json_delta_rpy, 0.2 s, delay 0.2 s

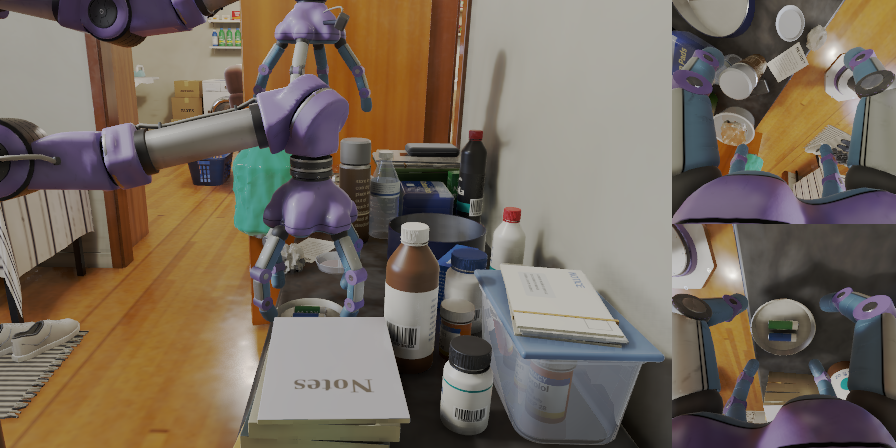R 676 -345 45, 0 0 -100, 53 -85 0, 133, tips 0 -77 179, 77 0 179, 0 76 179, -76 0 179. L 737 -11 300, 0 0 -100, -43 -90 0, 195, tips 0 110 179, 110 0 179, 0 -110 179, -110 0 179. Camera 543 -1074 389, 22 93 -30, 97 -22 1

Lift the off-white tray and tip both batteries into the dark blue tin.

{"right": {"position": {"x": -0.1, "y": -0.1, "z": -4.1}, "rotation": {"roll": 0.0, "pitch": 0.0, "yaw": -0.5}, "grip": 0.63, "thumb": {"thumb_x": 0.0, "thumb_y": 4.0, "thumb_z": 0.0}, "index": {"index_x": -4.8, "index_y": 0.0, "index_z": 0.3}, "middle": {"middle_x": 0.0, "middle_y": -3.0, "middle_z": 0.0}, "ring": {"ring_x": 3.0, "ring_y": 0.0, "ring_z": 0.0}}}
